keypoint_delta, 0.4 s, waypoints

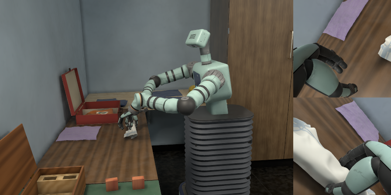R -118 587 1668, 1 100 0, -100 1 -6, 29, tips 13 12 105, 18 53 106, 3 54 106. L -135 523 1467, 0 100 0, 96 0 -28, 32, tips 13 -17 104, 17 -62 105, 4 -62 105. Base. Camera 625, -1 23 97, 100 3 0

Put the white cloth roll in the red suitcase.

R500489500486500499516500500t501512499i499492498m500496499 L500500500504500499496500501t500500500i500500500m500500500 B500500500
